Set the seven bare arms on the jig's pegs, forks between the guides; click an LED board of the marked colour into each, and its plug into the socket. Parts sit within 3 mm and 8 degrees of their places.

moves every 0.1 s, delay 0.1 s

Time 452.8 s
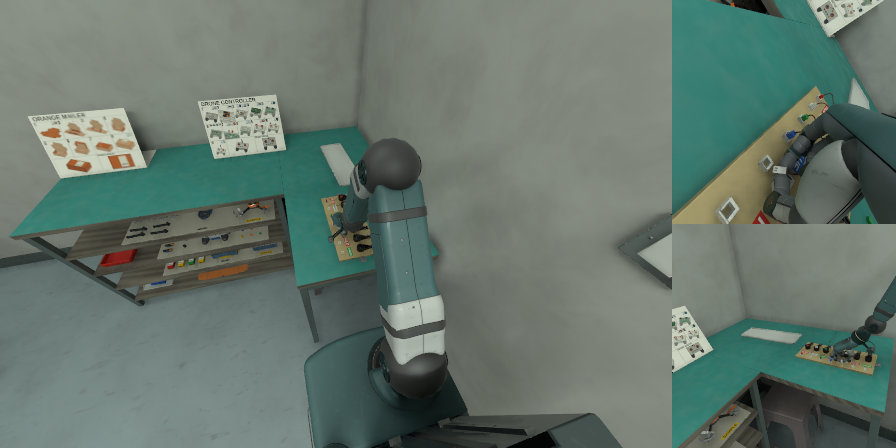C549 R505684399514599509458498591000t517536606i519555607m507544567e522555328 E486549

R499500500500501501500
R498500499499502502500
R498500499499504503500
R498500500498506505500
R498500499498506505500
R498500499499505504500
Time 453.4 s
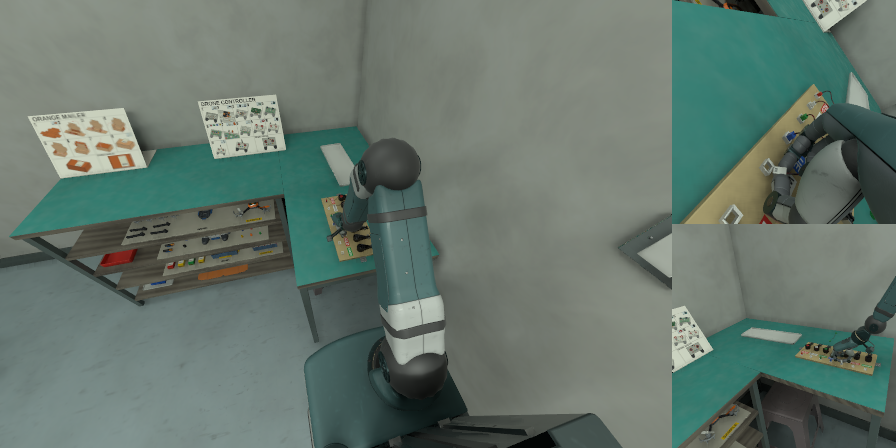C549 R504684398509599506465497594000t517535606i519555607m507544567e522555328 E486549

R498499499t501503499i500497499
R498499499t501504499m500500499
R497499500i501496499m500501498
R497499500500500500500t502505498i501496498m500501498
Rt502506498i501495498m500501498
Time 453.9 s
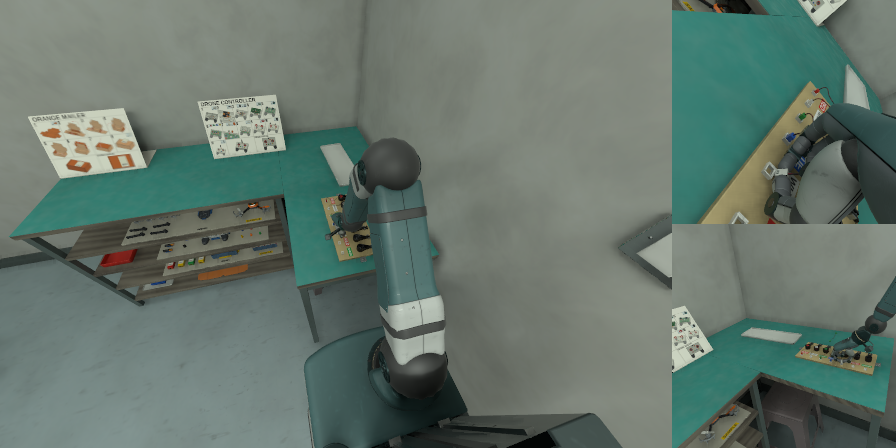C549 R503684398506600505468497595000t516535606i519554607m507544566e522555328 E486549

R500499500500501500500m500500498
R501498500499502501500m500500498
R502497500499503502500t502507497i501495497
R501496500500503502500t501505498i500496498
R501497499499504503500t501503499i500498499m500500501
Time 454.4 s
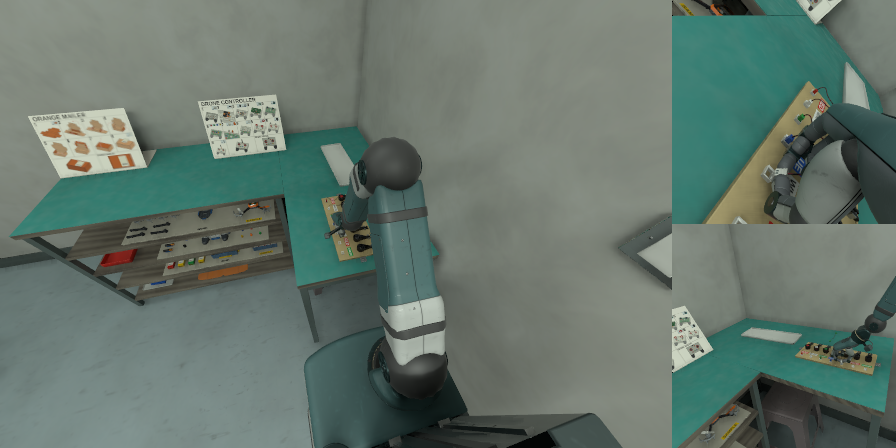C549 R503682398504600504471497596000t517536606i519553608m507545563e522554327 E486549

R500498499499505504500m500500502
R500499499499505504500m500500503
R500500500
R500500500500501501500
hold
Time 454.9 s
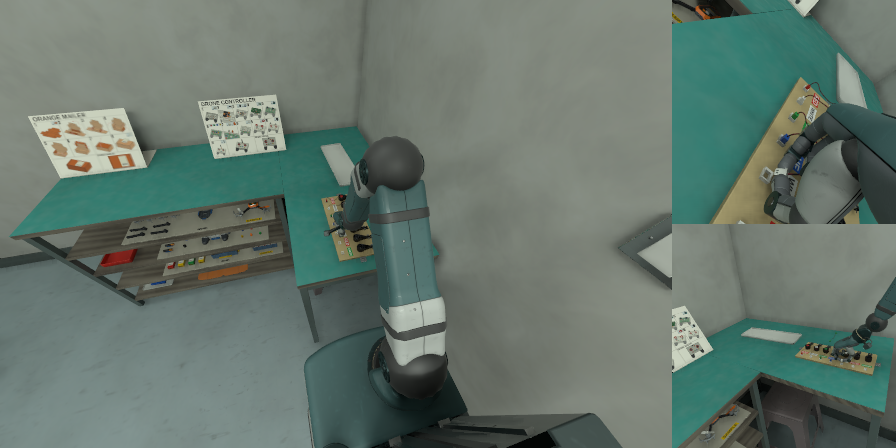C549 R502682397500600503478497597000t517536606i519554608m507545566e522553326 E486549

hold
R501501501501494495500
R502502502503488491500
R502505502503488491500
R502506501502491493500
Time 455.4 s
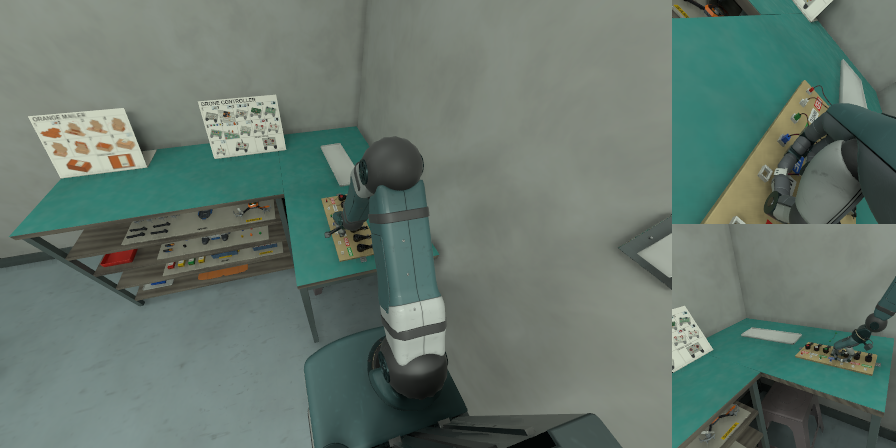C549 R503682398505600505470497595000t517536606i519554608m507545566e522554327 E486549

R501504500501495496500
hold
hold
R500500500
Rm500499501
Rt501502499i500499499m500499503
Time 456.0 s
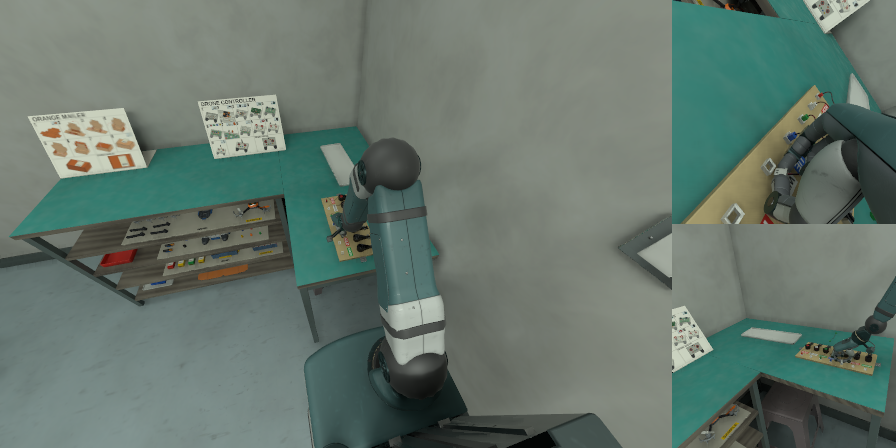C549 R504684398511599508461497592000t517536606i519554608m507544566e522555328 E486549

Rt501499500i500504500m500499504
Rt500497500i499507500
Rt500497500
Rm500500502
Rm500500502
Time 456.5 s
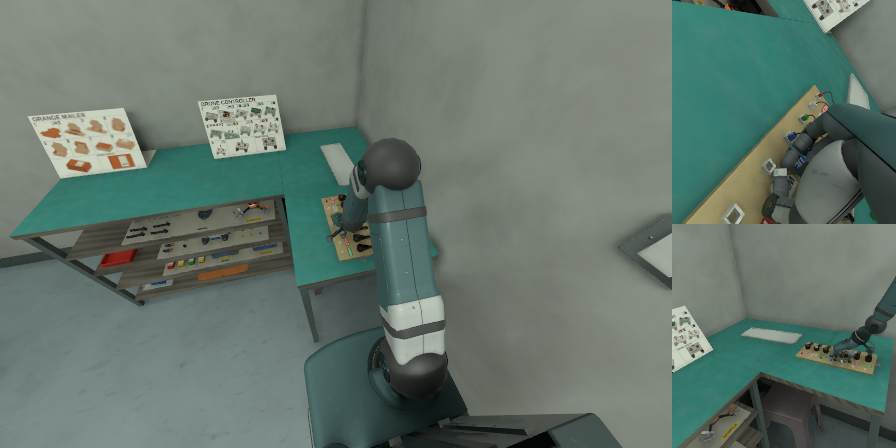C549 R504684398511599508461497592004t517533606i518561608m507543570e522555328 E486549

hold
Rm500500502
Rm499500502
Rm499500502
Rm500500502
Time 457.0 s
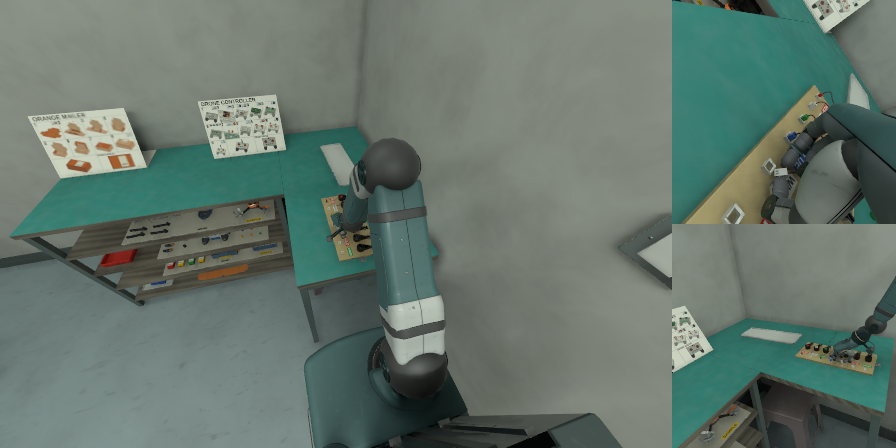C549 R504684398511599508461497592004t517533606i518561608m506543573e522555328 E486549

hold
hold
hold
R500500502502494496500t500499500i500501500
R500499503503489492500
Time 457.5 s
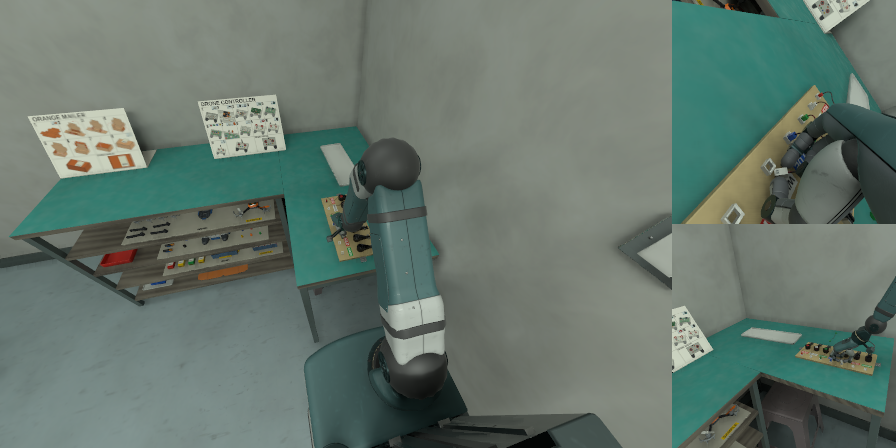C549 R504684398513599509459497591004t517532606i518562608m507543574e522555328 E486549

R500499502503492494500
R500500501501497498500
R500500500
hold
hold
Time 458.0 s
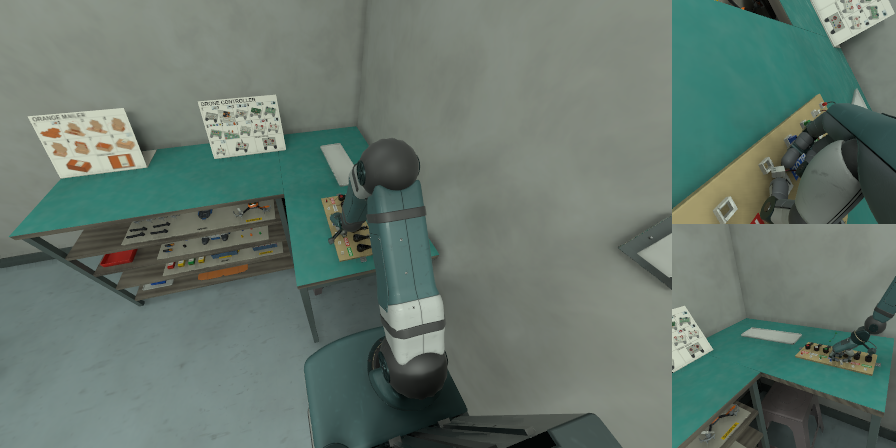C549 R504684399518598512452498588005t517532606i518562608m507543574e522555328 E486549

Ri500500499
Rt501505500i501495499
Ri501495500
R499500499t500504500
Rt500501500i500495500
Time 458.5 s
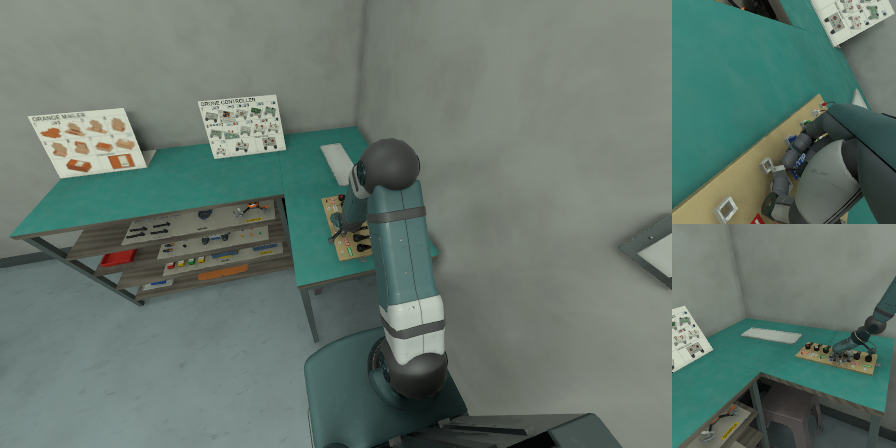C549 R504684399518598512452498588000t518536607i519558608m507543574e522555328 E486549

Rt500497499i500499499
Rt500500498i500497498m500500499
Rt501504497i501495497m500500497
hold
Rt501504499m500500497
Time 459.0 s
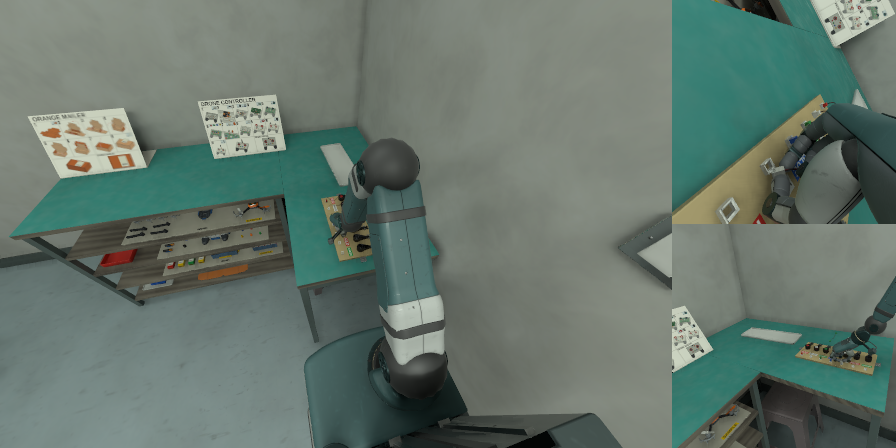C549 R504684399518598512452498588000t518535605i519555607m507543572e521555328 E486549

Rt501504499m500500497
Rm500500497
Rt501505498m500500497
Ri501497499m500500497
hold
